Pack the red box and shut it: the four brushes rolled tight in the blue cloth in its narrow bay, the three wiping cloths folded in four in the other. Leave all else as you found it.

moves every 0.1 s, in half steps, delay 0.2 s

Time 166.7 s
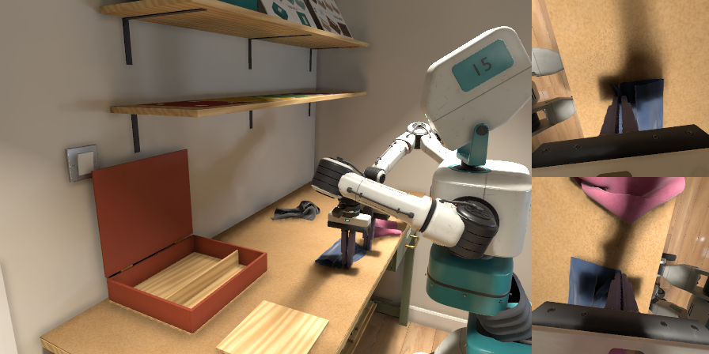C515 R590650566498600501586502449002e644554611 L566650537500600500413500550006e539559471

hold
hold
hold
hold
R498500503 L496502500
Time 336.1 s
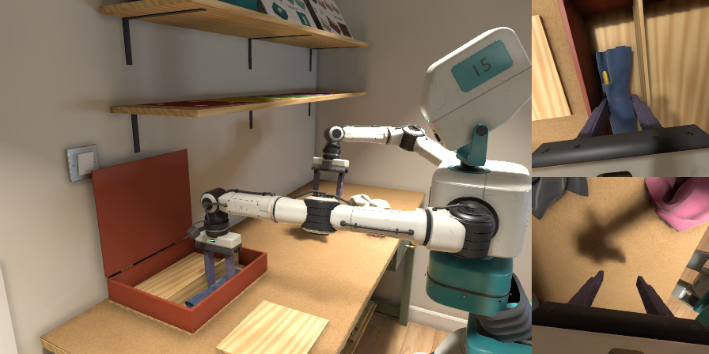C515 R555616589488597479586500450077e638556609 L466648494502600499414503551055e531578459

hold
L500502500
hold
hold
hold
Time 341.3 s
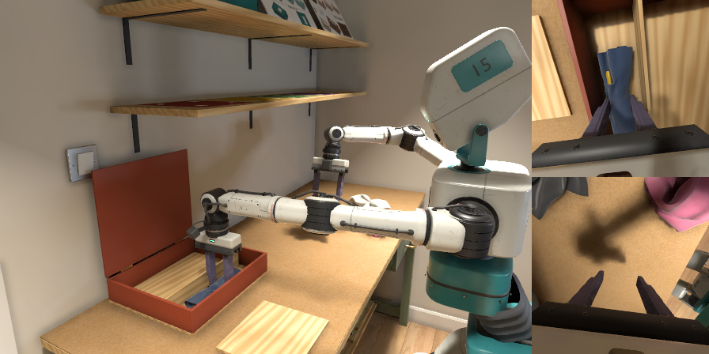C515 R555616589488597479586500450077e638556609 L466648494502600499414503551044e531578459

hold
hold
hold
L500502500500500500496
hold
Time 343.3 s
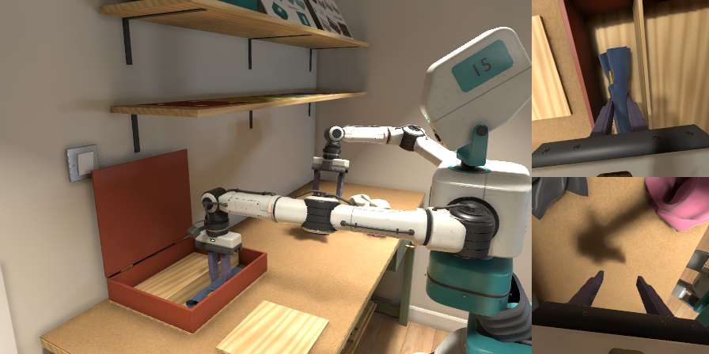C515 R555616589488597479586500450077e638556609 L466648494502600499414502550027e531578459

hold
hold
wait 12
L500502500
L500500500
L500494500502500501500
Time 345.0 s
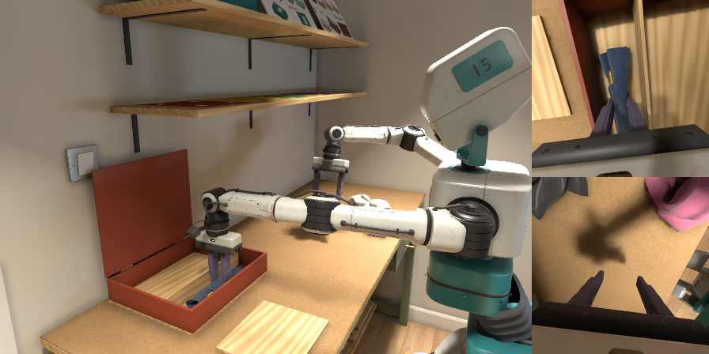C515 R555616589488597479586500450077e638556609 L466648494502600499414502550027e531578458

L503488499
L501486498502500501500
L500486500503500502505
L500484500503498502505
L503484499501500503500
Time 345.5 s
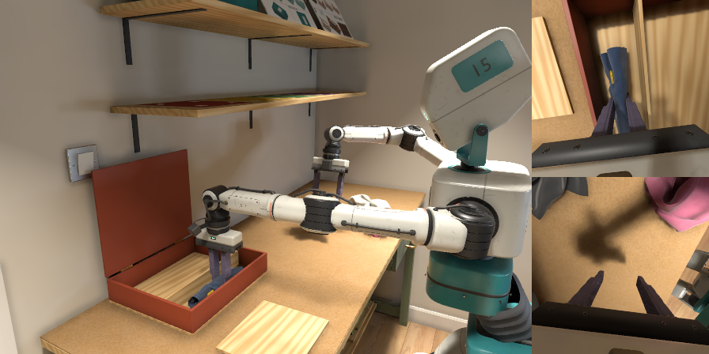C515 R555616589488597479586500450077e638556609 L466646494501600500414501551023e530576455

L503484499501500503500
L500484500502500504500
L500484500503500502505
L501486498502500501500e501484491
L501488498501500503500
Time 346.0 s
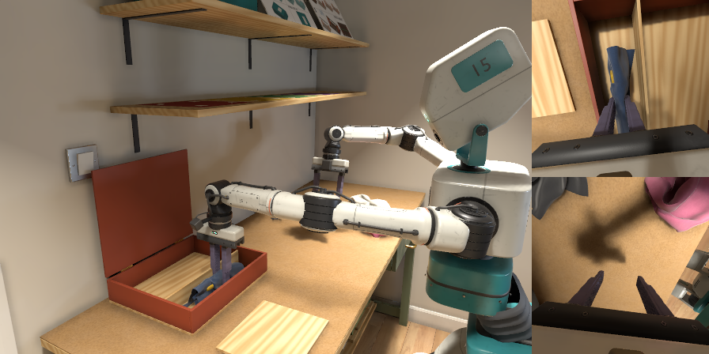C515 R555616589488597479586500450077e638556609 L467641494498600501413497550021e529572449

L500492500
L500496500
hold
hold
hold
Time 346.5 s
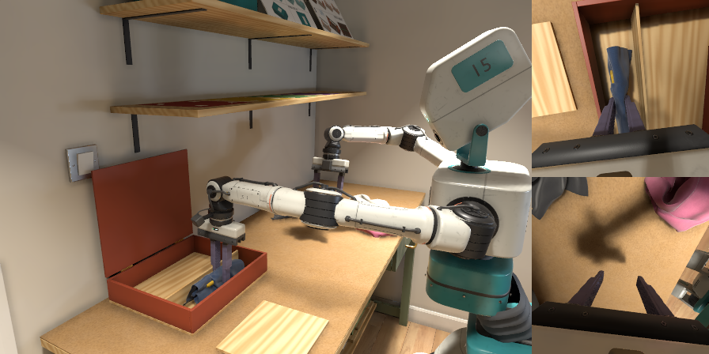C515 R555616589488597479586500450077e638556609 L467639494496600502414496550021e529570447

hold
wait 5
L503488499501500503500
L506472499504500505500
L507456497505500508500
L509446496506500509500
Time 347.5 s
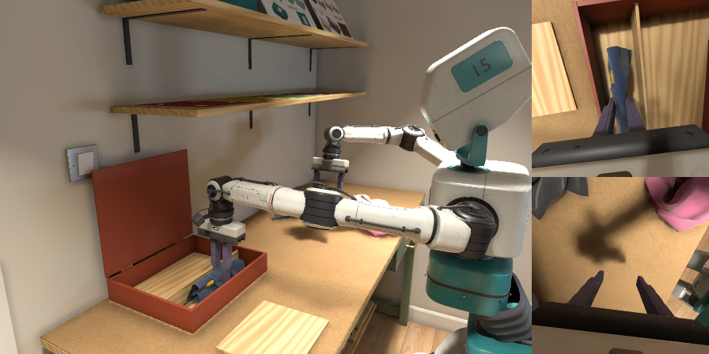C515 R555616589488597479586499450077e638556609 L467638494496600502414495550021e529569446

L516444501506500509500
L526450504505500508500
L535456508502500504500
L542462512501500503500e511472476
L547468516502500501500e510472480
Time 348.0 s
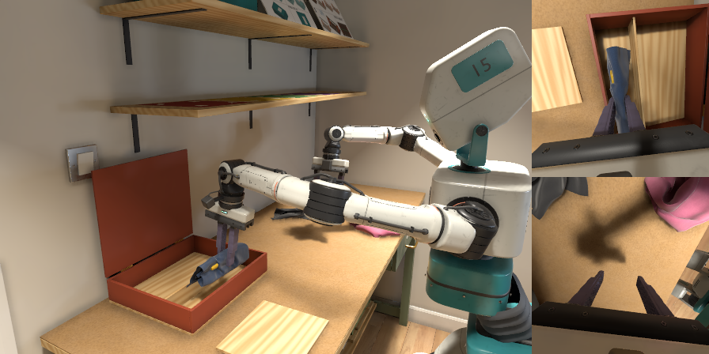C515 R555616589488597479587499450077e638556609 L471624494487599508415485550021e530561433

L550476518
L553488517
L555500521499500497500
L557504522498500496500
L557504522498500496500
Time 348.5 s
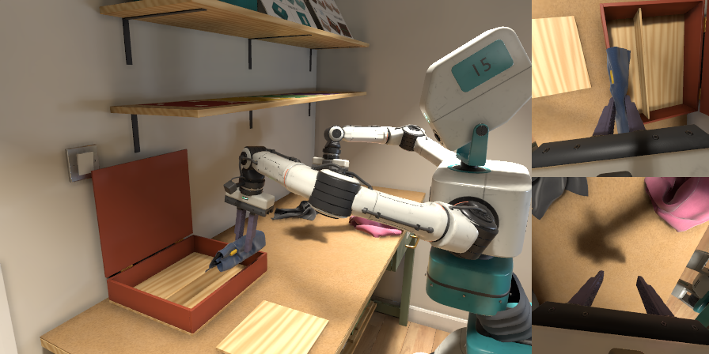C515 R555616589488597479587499450077e638556609 L484617498485599509415483549021e532555428

L557504522498500496500
L557504522e503490507
L557506522499500497500e505486508
L557504522498500496500
L557504522
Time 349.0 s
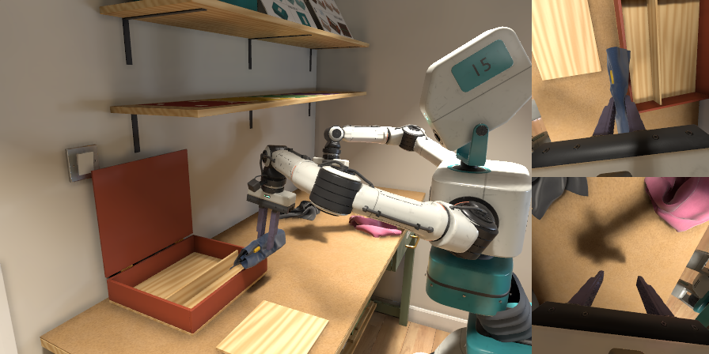C515 R555616589488597479586499450077e638556609 L499618504488599507414486550021e533554428

L557504522498500496500
L557504522500500496500
L557504522500500496500
L557504522498500496500
L557504522e504486524
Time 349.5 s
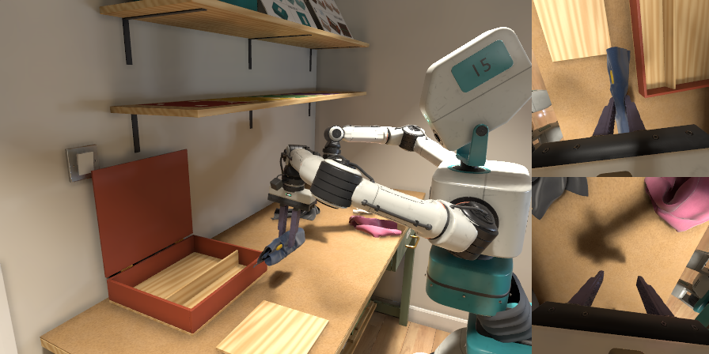C515 R555616589488597479586500450077e638556609 L515619510490599506414489549021e534551432

L558508520499500497500e505488522
L558510518498500496500e503492521
L557512515
L558512513499500494500
L559512511
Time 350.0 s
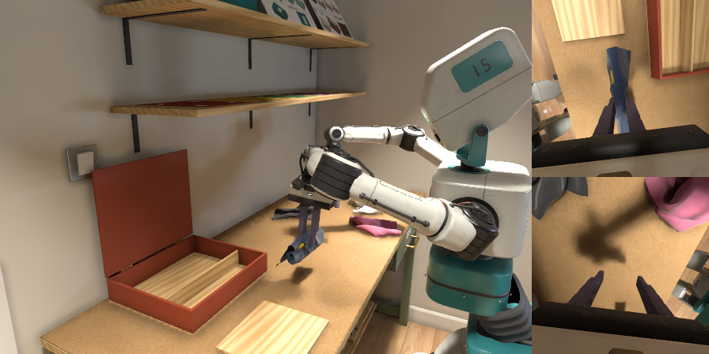C515 R555616589488597479586499450077e638556609 L531621515493600504414492550021e535549438

L559512511498500496500
L559514511
L558514513499500497500e506492528
L558514513499500494500e506492528
L558512513
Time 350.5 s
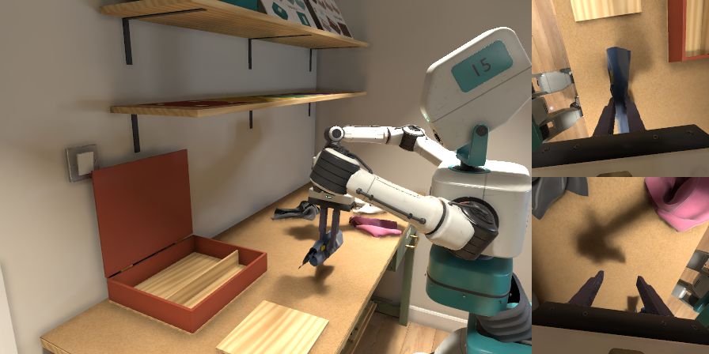C515 R555616589488597479586500450077e638556609 L547625518495600502413495550021e535548444

L558514513498500496500
L559514511
L559514511499502497500
L557516510500502496500
L553522503
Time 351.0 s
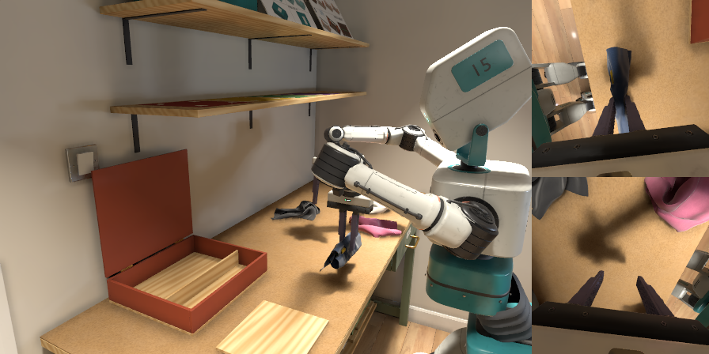C515 R555616589488597479586500450077e638556609 L563629522498600501413498550021e537547453

L550528496e510498525
L539526494
L527520496
L514510497
L504504500
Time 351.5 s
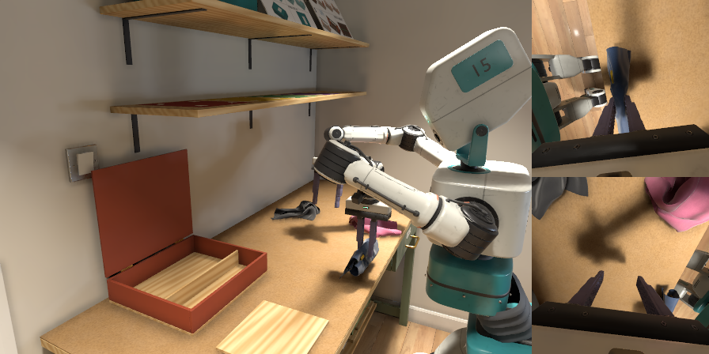C515 R555616589488597479586499450077e638556609 L577635522500600501414499550021e539547460

hold
hold
hold
hold
L497504501497500498500
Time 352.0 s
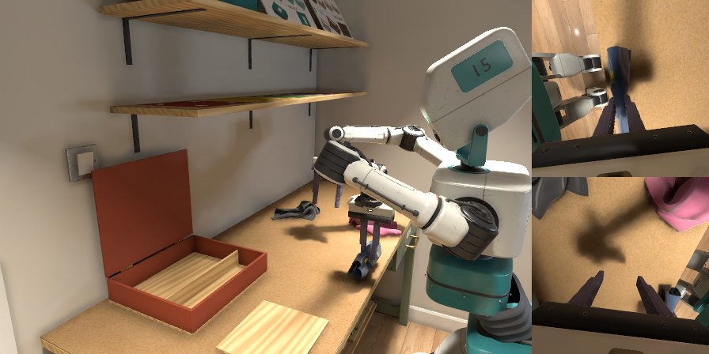C515 R555616589488597479586500450077e638556609 L579637522500600501414500550021e539547461

L496512502494498494500
L493520503494498491500
L491522504493500489500
L487520506491500485500
L483516508490500482500
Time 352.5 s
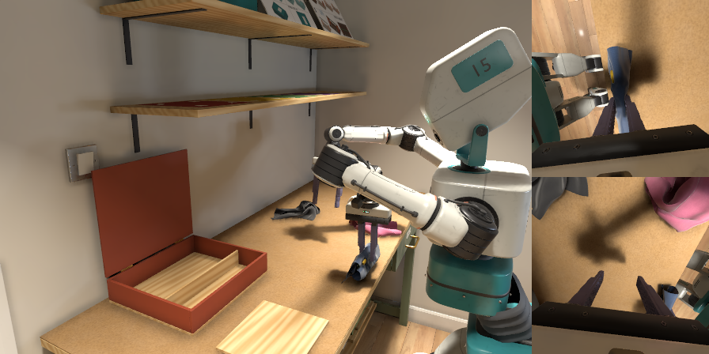C515 R555616589488597479586500450077e638556609 L578639523504600497413505549021e538550462

L482514510490500482500
L482512510491500485500
L484510511491500485500
L484508511490500482500
L484508511490500482500
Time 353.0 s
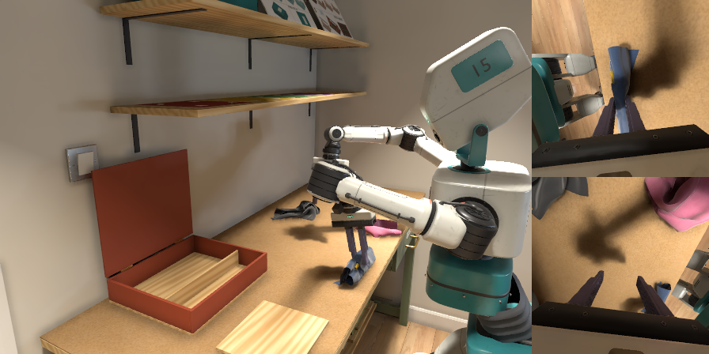C515 R555616589488597479586500450077e638556609 L573643525520597488416523548021e535560464

L482508510490500482500
L482506510489500484500e505524522
L484506511491500485500e507522526
L487506509494500487500e505524522
L490506505495500490500e505518515
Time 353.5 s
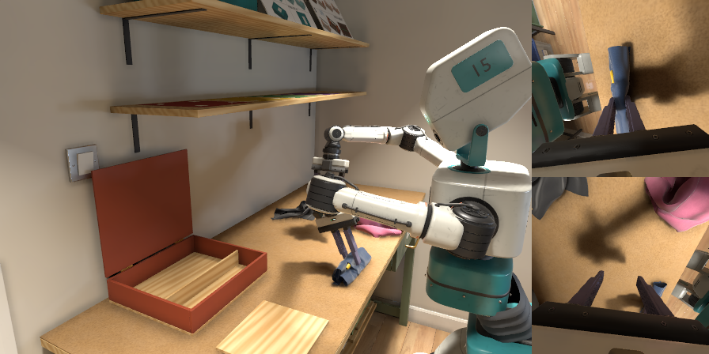C515 R555616589488597479586500450077e638556609 L569646528536591478421542545021e535569469

hold
hold
hold
hold
L499498502499500497512
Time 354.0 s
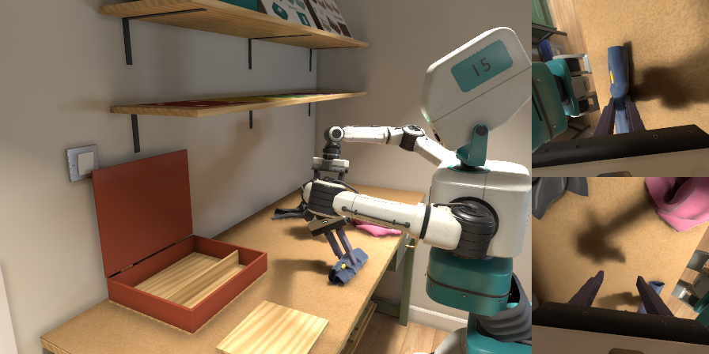C515 R555616589488597479586500450077e638556609 L566647529543587475425550543021e536572472

L496496502
hold
L499500502
hold
hold
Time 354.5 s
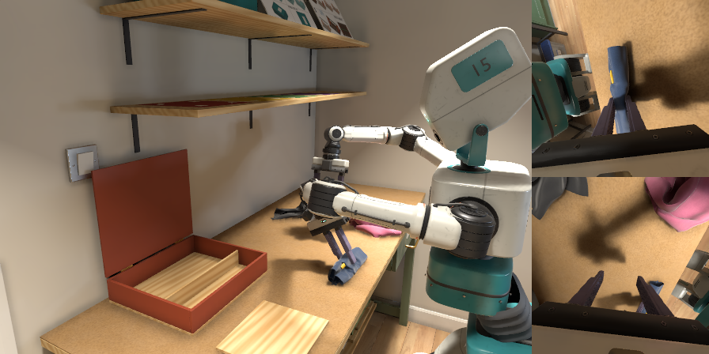C515 R555616589488597479586500450077e638556609 L566646529544586475425551543033e537573473

hold
hold
hold
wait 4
L495492504501500503503
L489486507502500504506
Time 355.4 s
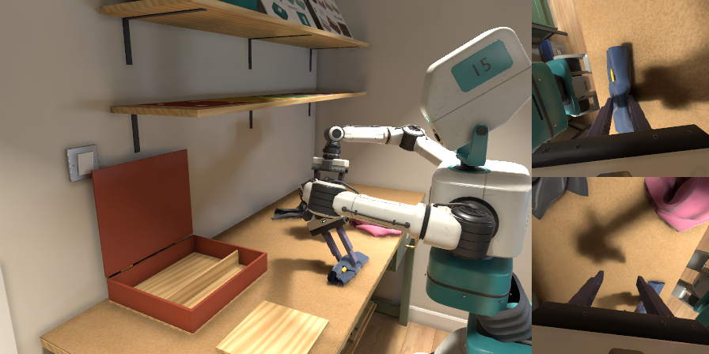C515 R555616589488597479586500450077e638556609 L566646529544586475425551543033e537573473

L481478512506502506500
L475472513506500509500
L474468512506500513500
L474468512508500517500
L475468510512500519500
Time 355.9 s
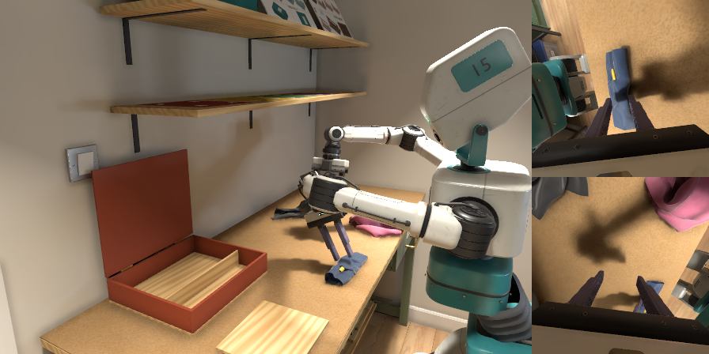C515 R555616589488597479586500450077e638556609 L561640532537590478422543545039e537568472

L478466505512500519496
L485466493513500517500e497456467
L495468482514500519496
L496470476514498519500
L498472477513500517496
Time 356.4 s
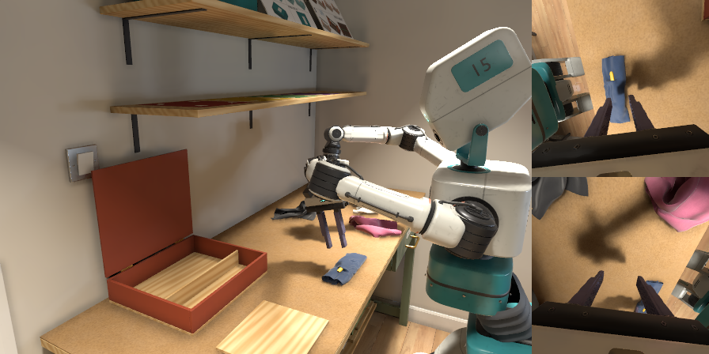C515 R555616589488597479586499450077e638556609 L556632532522597488416525549039e537560467

L497476482510500514500
L499482487508500510497
L500490493
hold
hold
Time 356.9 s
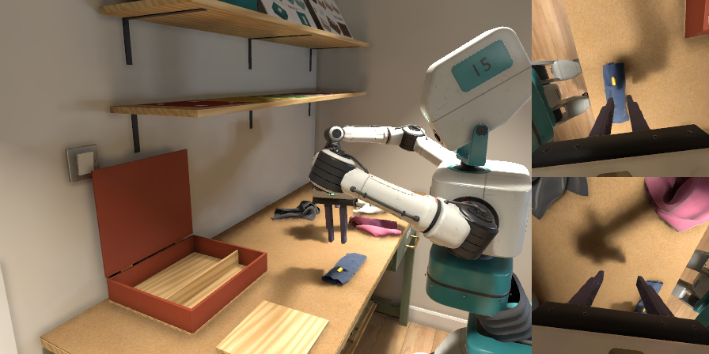C515 R555616589488597479586500450077e638556609 L555625528509600499414508550029e536551455

hold
R505504489501500498495 L499504494500500500500
R509510475503500499484 L498508489502500501494
R513516461506500499500 L497514482501500503500
R518520452507500497473 L498516477501500503490
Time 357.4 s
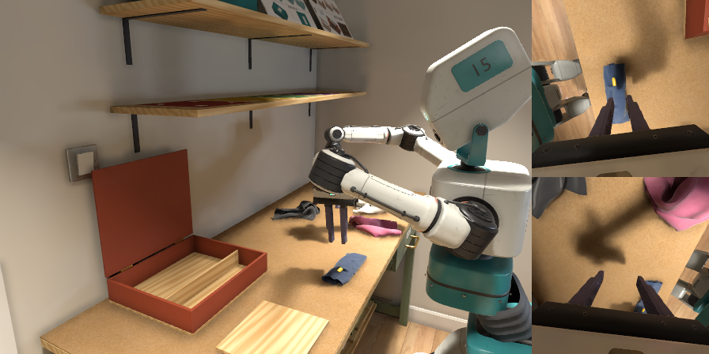C515 R555617587489597479587499450077e638556609 L555626527509600499414508550029e536551454

R522522447505500496500 L499518476502500504500
R520520446505500496489 L499518476502500504495e497496475
R520520446507500497500 L497518475502498504500
R520522446507500497492e490486489 L497516475502500504496
R522522447505500496500 L497518475502500504500
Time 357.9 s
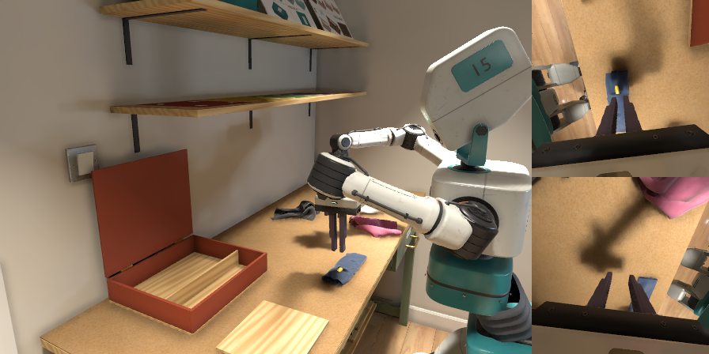C515 R560622574491598485586500450039e638555608 L555630521505600501414504550014e534551448

R522522447505500496494 L498518477
R522524447504500498500 L498518477501500503500
R523526448502500497493 L498520477501500503496
R523526448502500497500 L501522479
R522526450504498498493e477490483 L501524479500500500495
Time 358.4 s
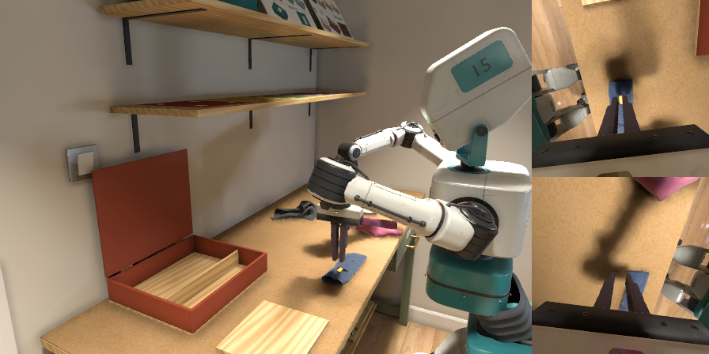C515 R566629559494599490586501450017e634552606 L554635514502600503414501550003e533553442

R522524450504498498500 L500524481
R522524450504500498496 L502524482
R519534455504500498500 L501526487
R515540462504500498495 L500528493
R510536473502500497500 L499524497
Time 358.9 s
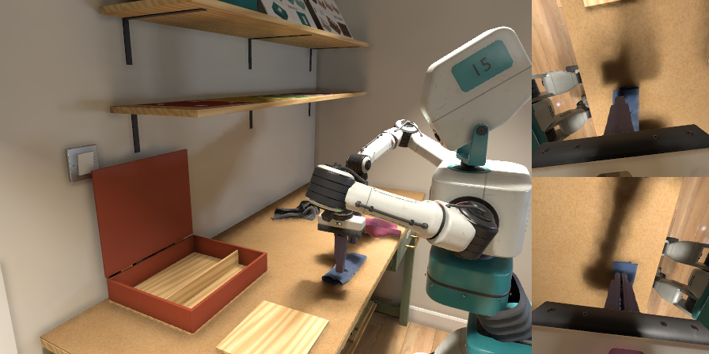C515 R572636545496600494587501450003e627551601 L554642509502600503413500550000e532555437

R505528484502500497500 L500518500
R502516494 Le502494504
Re497494493
R500500500500500500500
hold
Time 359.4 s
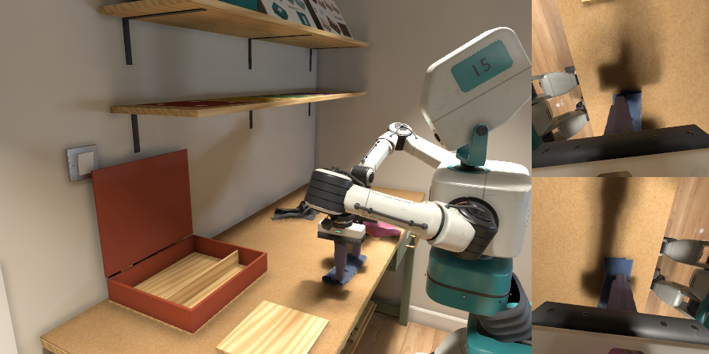C515 R574643540498600497587500450000e621553597 L554647508502600503413500550000e531557438

R500500500
hold
L500502500
R500502500 L500504500
R500504500 L500504500
R500506500 L500504500
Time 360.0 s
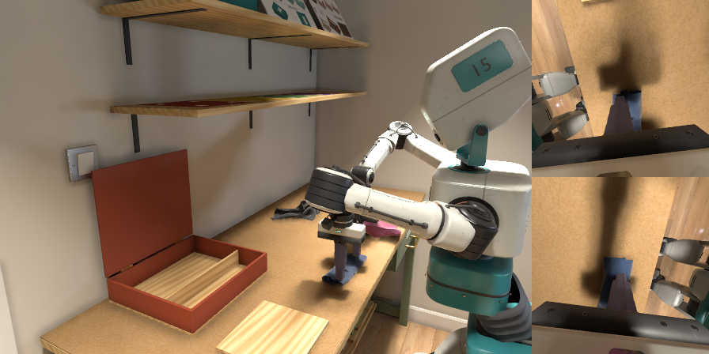C515 R574643540498600497587500450000e621552597 L554647508502600503414500550000e531557438

R500504500 L500504500
R500504500 L500504500
hold
L500502500
L500504500
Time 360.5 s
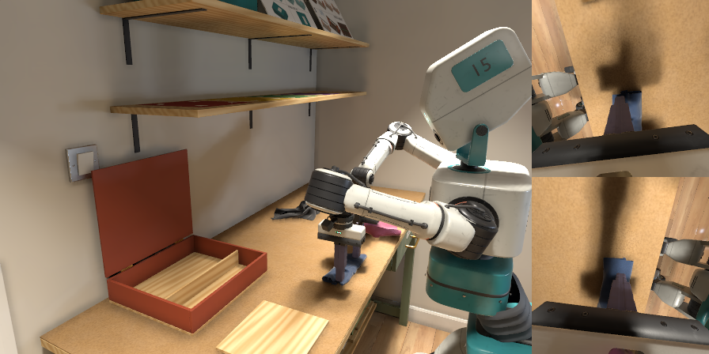C515 R574645540498600497587500450000e621552597 L554648508502600503413501550000e531557438

hold
R496502502 L496504502
R492502505 L491504504
R490502505 L490502505
R489502507 L490502505
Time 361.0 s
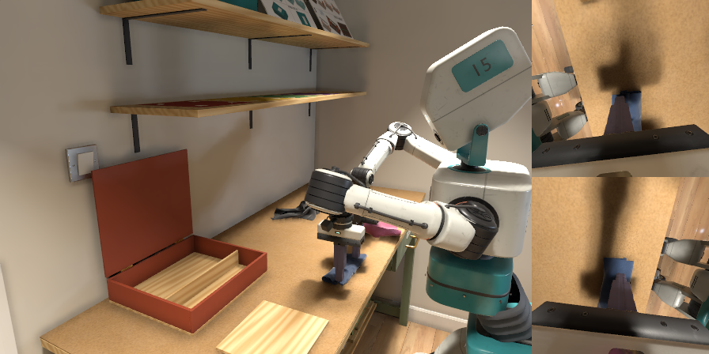C515 R573645541498600497587500450000e621552597 L554648509502600503414500550000e531558438

R490502505 L490500505
R491502506 L490502505
R490502505 L491504506
R489502507 L491504506
R490502505 L489502507
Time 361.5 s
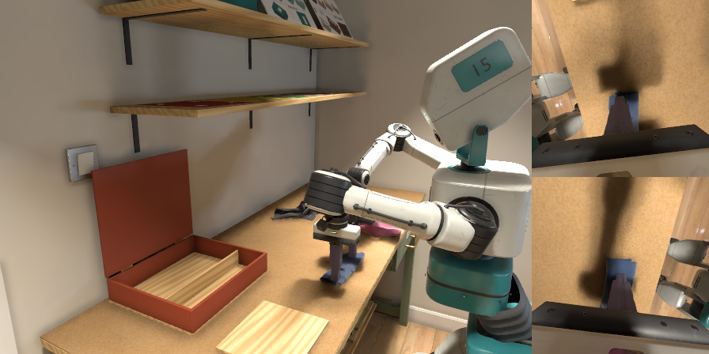C515 R571645542498600497587500450000e620553597 L551649510502600503414501550000e531558439

R490502505 L489502507
R490502505 L491504506
R491502506 L491504506
R491504506 L490504505
R489504507 L490504505
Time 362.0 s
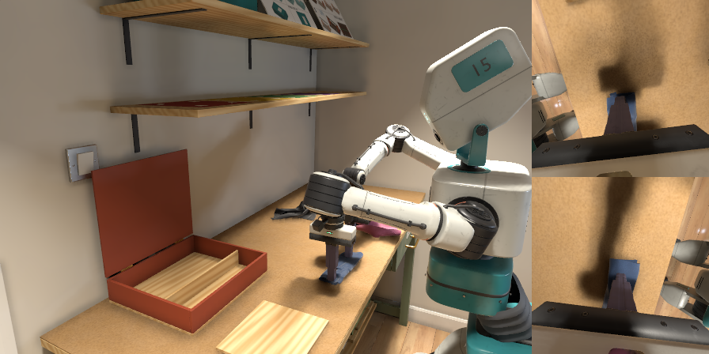C515 R568646544498600497587500450000e619555597 L548649512502600503414501550000e531560440

R489504507 L490504505
R490504505 L489504507
R489504507 L489504507
R489502507 L490504505
R489502507 L490504505
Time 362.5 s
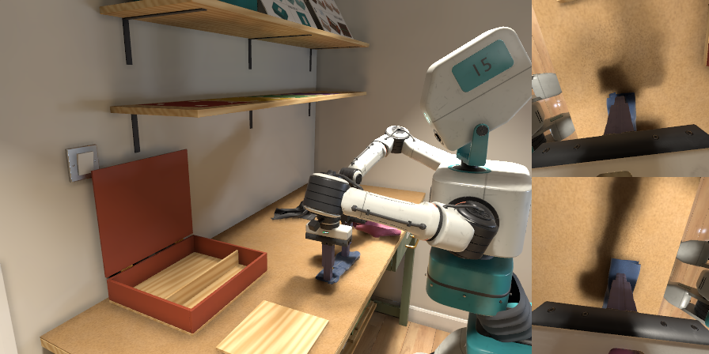C515 R565646545498600497587500450000e619556597 L546650513502600503413501550000e530560441

R489502507 L489504507
R489502507 L489504507
R490504505 L490504505
R490504505 L490504505
R489502507 L490504505
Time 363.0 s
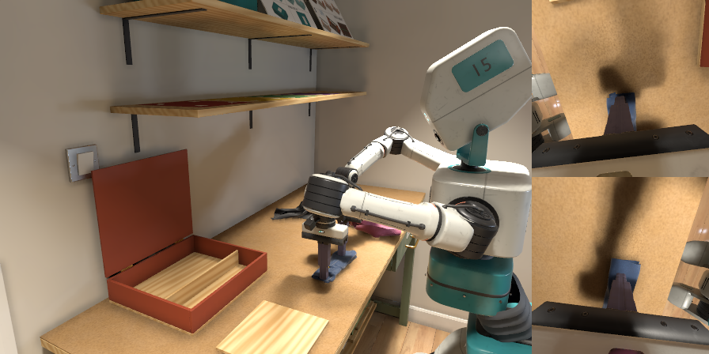C515 R563646547498600497587500450000e618556596 L543650515502600503414501550000e530561442

R489502507 L489504507
R490504505 L489504507
R490504505 L490504505
R489502507 L490504505
R489504507 L490504505
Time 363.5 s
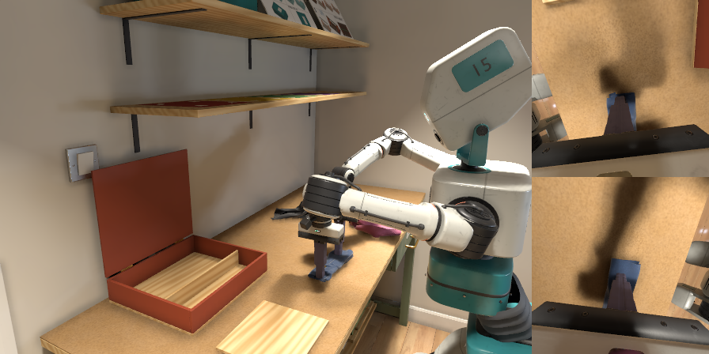C515 R560646548498600497587500450000e617557596 L540650517502600503414501550000e530562443

R489504507 L490504505
R489504507 L489504507
R489504507 L489504507
R490504508 L490504505
R490504508 L490504505
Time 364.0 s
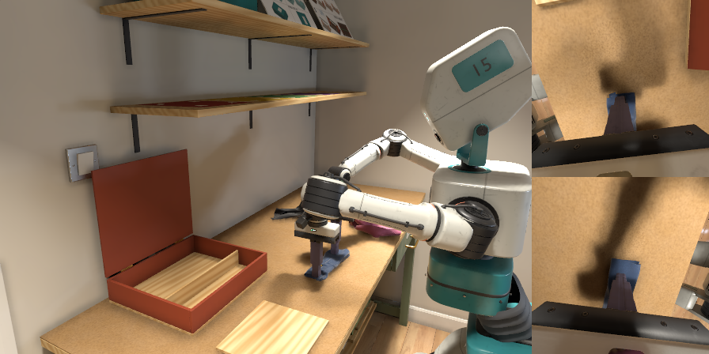C515 R557646550498600497587500450000e616558596 L538650518502600503414501550000e530562444

R489504507 L489506507
R489504507 L489504507
R490504505 L490504505
R490504505 L490504505
R489504507 L490504505
